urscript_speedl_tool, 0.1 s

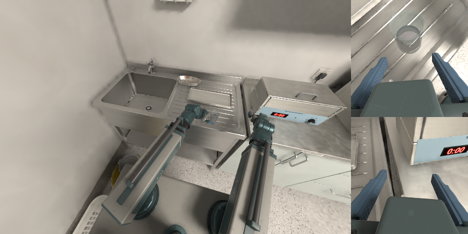R 524 575 481, 47 50 73, 84 0 -55, 80. L 227 634 505, 57 74 35, 51 0 -86, 80. Camera 676, 0 77 63, 100 0 0

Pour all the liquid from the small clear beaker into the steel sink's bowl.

speedl(in_tool([0.000, 0.000, 0.000, 0.00, 0.00, 0.00]), a=5) # right
rq_move(0) # right
speedl(in_tool([0.086, 0.016, 0.102, 0.22, -0.08, -0.20]), a=5) # left
rq_move(0) # left
